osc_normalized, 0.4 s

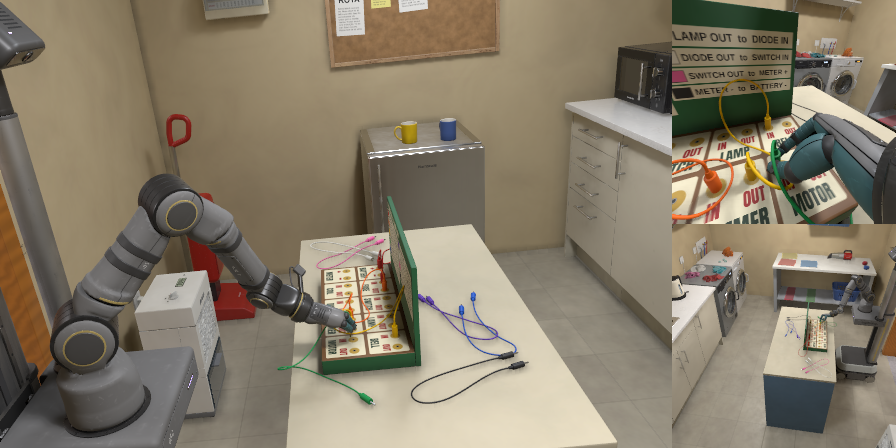R 505 255 72, 44 52 -73, 77 -64 0, 3, tips 13 27 105, 13 47 106, 5 38 54. Base. Camera 515 -844 756, -1 93 -37, 100 -2 -9

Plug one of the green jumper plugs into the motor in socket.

[0.034, -0.095, 0.000, 0.000, 0.000, 0.000, 1.00, 0.000, 0.000, 0.000, 0.000, 0.000, 0.000, 0.000, 0.000, 0.000, 0.000, 0.000, 0.000]
